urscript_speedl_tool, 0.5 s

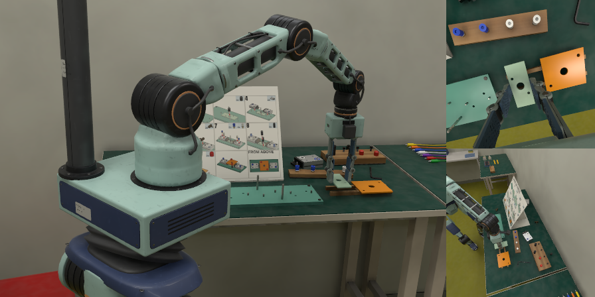R 358 592 1508, 1 100 1, 99 -1 15, 41. Base. Camera 649, 1 33 95, 100 -3 0

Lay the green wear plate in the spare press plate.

speedl(in_tool([-0.003, -0.037, -0.067, 0.00, 0.00, 0.27]), a=5)
rq_move(200)
set_base([0.000, 0.000, 0.000])
